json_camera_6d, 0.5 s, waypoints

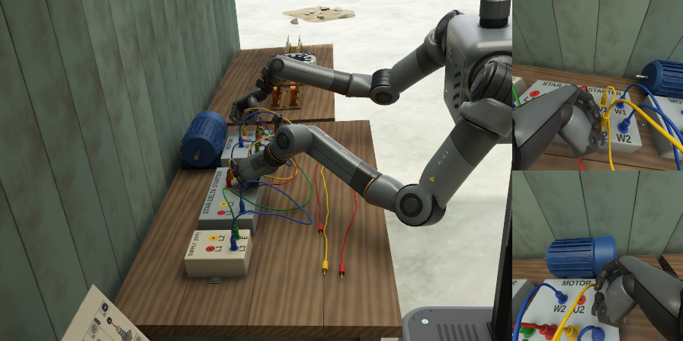R -39 -143 1834, -3 98 -20, -92 5 40, 0, tips 17 38 106, 25 55 108, 6 44 71, -13 42 63. L -12 17 1572, 1 38 92, 94 -33 13, 0, tips 18 -36 106, 25 -55 106, 6 -44 73, -13 -40 65. Base. Camera 814, -10 -88 -47
{"right": {"position": [-0.039, -0.143, 1.834], "rotation": [-0.398, -0.198, -0.896, -0.917, 0.053, 0.396], "gripper": 0.000, "thumb": [0.017, 0.038, 0.106], "index": [0.025, 0.055, 0.108], "middle": [0.006, 0.044, 0.071], "ring": [-0.013, 0.042, 0.063]}, "left": {"position": [-0.012, 0.017, 1.572], "rotation": [-0.353, -0.864, 0.360, 0.936, -0.330, 0.126], "gripper": 0.000, "thumb": [0.018, -0.036, 0.106], "index": [0.025, -0.055, 0.106], "middle": [0.006, -0.044, 0.073], "ring": [-0.013, -0.040, 0.065]}, "base": [0.000, 0.000, 0.000]}

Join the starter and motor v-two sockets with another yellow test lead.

{"right": {"position": [-0.041, -0.144, 1.836], "rotation": [-0.395, -0.201, -0.896, -0.918, 0.048, 0.394], "gripper": 0.005, "thumb": [0.017, 0.031, 0.108], "index": [0.025, 0.061, 0.109], "middle": [0.006, 0.043, 0.075], "ring": [-0.013, 0.041, 0.066]}, "left": {"position": [-0.017, -0.007, 1.569], "rotation": [-0.354, -0.863, 0.359, 0.935, -0.332, 0.124], "gripper": 0.006, "thumb": [0.018, -0.031, 0.108], "index": [0.025, -0.062, 0.109], "middle": [0.006, -0.044, 0.074], "ring": [-0.013, -0.040, 0.067]}, "base": [0.000, 0.000, -0.001]}
